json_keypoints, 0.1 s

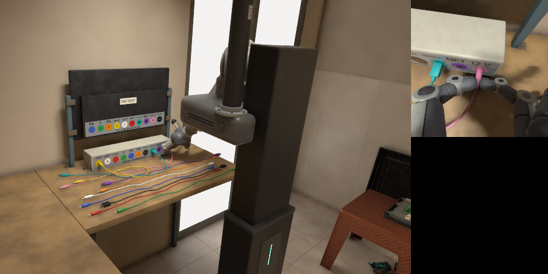R 657 -171 40, 70 10 -71, 13 -99 -1, 3, tips 0 -17 159, 30 126 155, 0 10 161, -30 126 155. Base. Camera -623 775 675, 69 -65 -33, -66 -74 8
{"arm": {"points": [573.6, -182.6, 125.5, 655.6, -159.4, 40.2, 658.7, -182.5, 40.1], "thumb": [0.0, -16.9, 159.4], "index": [30.3, 126.3, 155.3], "middle": [0.0, 9.8, 160.5], "ring": [-30.3, 126.4, 155.4]}, "base": [0.0, 0.0, 0.000]}

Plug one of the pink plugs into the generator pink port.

{"arm": {"points": [569.9, -180.8, 123.2, 653.8, -157.1, 39.7, 657.1, -184.6, 39.7], "thumb": [0.0, -19.9, 159.3], "index": [30.3, 126.0, 155.5], "middle": [0.0, 12.8, 160.5], "ring": [-30.3, 126.7, 155.1]}, "base": [-0.2, 0.0, 0.000]}
